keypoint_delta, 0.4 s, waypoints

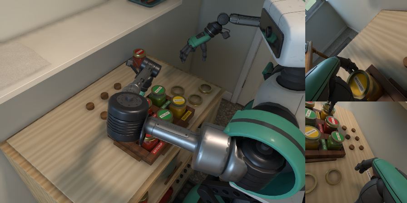R 224 623 960, -1 100 -1, -99 -1 -15, 90, tips 14 -6 124, 24 99 125, 7 100 125, -10 40 66, -21 39 60. L -75 683 631, 0 100 -1, 74 0 67, 67, tips 15 -9 124, 24 -90 126, 6 -90 125, -10 -43 56, -22 -42 51. Base. Camera 812, 3 69 72, 100 -4 0

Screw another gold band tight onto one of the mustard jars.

R500501499505499502496499500t500500500i501501500m500500500r500500499l500500500 L498500499507500437492501563t502478498i499511500m501512499r500500500l501501500 B500500500
